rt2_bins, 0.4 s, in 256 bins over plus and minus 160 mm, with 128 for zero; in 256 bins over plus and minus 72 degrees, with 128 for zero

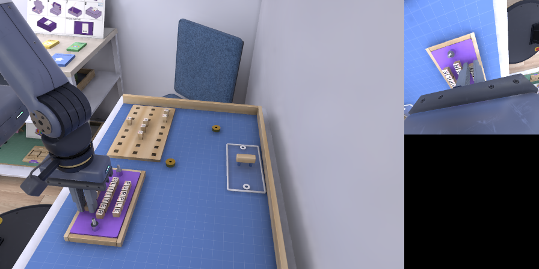R 451 -152 48, 0 -1 -100, -100 0 0, 12. Base. Camera 689 -509 518, -4 80 -60, 100 8 5

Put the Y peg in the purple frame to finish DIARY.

0 128 128 128 129 128 128 193 128 128 128
